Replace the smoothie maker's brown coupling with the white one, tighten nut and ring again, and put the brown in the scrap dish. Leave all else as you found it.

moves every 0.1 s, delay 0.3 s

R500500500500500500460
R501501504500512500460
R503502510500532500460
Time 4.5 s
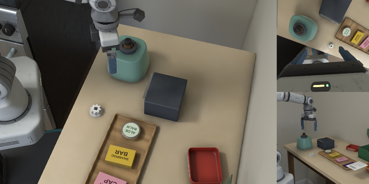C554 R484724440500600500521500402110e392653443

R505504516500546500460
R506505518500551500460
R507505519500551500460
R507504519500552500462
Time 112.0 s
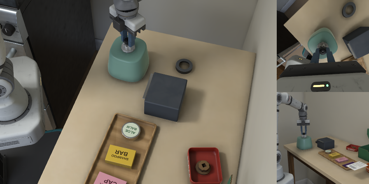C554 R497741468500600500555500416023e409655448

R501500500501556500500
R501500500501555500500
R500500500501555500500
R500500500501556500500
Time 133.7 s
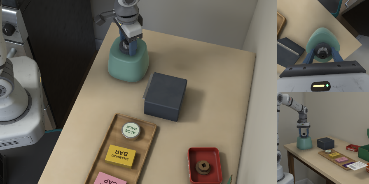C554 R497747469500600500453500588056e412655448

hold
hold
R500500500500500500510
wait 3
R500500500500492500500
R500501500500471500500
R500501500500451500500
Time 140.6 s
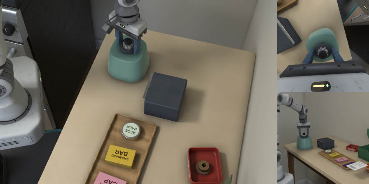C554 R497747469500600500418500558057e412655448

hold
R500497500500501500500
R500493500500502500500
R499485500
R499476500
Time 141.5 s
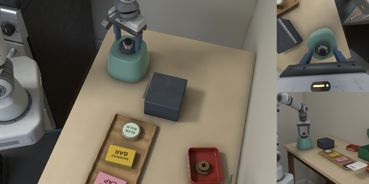C554 R496740469500600500419500559070e409655448

R500485500
hold
hold
hold
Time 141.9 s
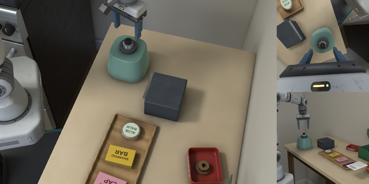C554 R497727469500600500419500559070e407654447

hold
hold
hold
hold
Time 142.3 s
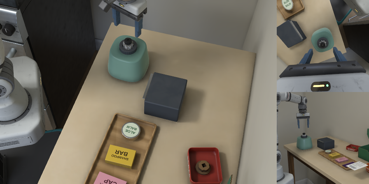C554 R497726469500600500419500559070e407654447

hold
hold
hold
hold
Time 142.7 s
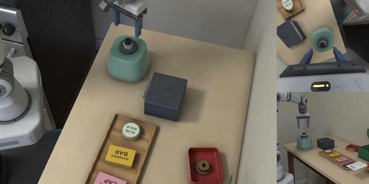C554 R497726469500600499419500559070e407654447

hold
hold
hold
hold
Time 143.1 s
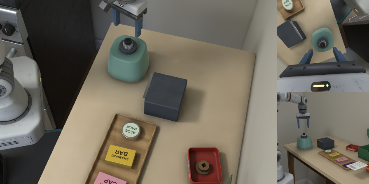C554 R497726469500600499419500559070e407654447

done
